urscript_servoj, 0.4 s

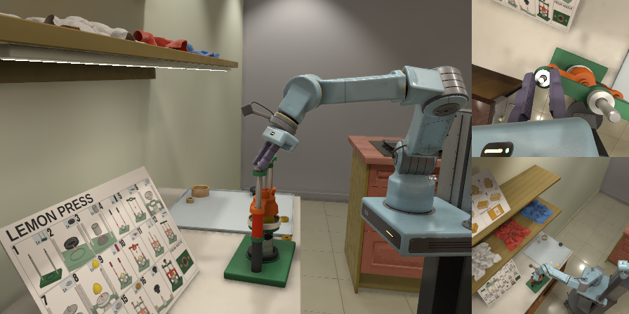R joints -73 55 -80 85 52 61 138, 626 333 294, 56 14 -82, 24 -97 0, 21. Torso joints 597. Base. Camera 733 1178 495, -6 -97 -22, -100 6 1
servoj([-1.2814, 0.9552, -1.3924, 1.4749, 0.9037, 1.0676, 2.4059])
rq_move(181)
set_torso([0.597])
set_base([0.000, 0.000, 0.0000])

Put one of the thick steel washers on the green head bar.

servoj([-1.2854, 0.9583, -1.3905, 1.4805, 0.9106, 1.0610, 2.4065])
rq_move(201)
